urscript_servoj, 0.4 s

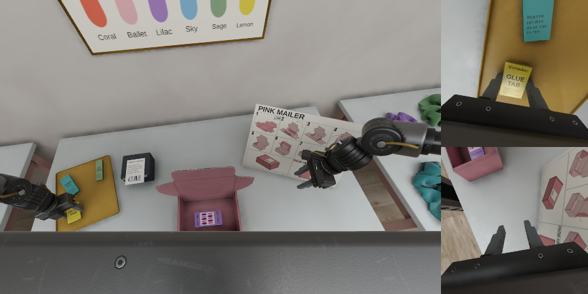R joints 67 59 -104 116 -48 -11 47, 374 -288 172, 0 34 -94, 100 0 0, 40. L joints 52 67 -119 75 -25 -1 131, 295 605 18, -1 0 -100, 48 -88 0, 49. Torso joints 928. Base. Head 0 59. Camera 118 0 828, 52 0 -86, 0 -100 0
servoj([1.1744, 1.0313, -1.8133, 2.0230, -0.8308, -0.1999, 0.8270]) # right
rq_move(161) # right
servoj([0.9086, 1.1700, -2.0803, 1.3156, -0.4307, -0.0094, 2.2867]) # left
rq_move(141) # left
set_torso([0.928])
set_base([0.000, 0.000, 0.0000])
set_head([-0.0006, 1.0291])

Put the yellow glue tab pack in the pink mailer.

servoj([1.1739, 1.0323, -1.8134, 2.0239, -0.8300, -0.2005, 0.8263]) # right
servoj([0.9505, 1.2157, -2.0727, 1.3803, -0.4734, -0.0334, 2.2774]) # left
rq_move(150) # left
set_base([0.000, 0.000, -0.0001])
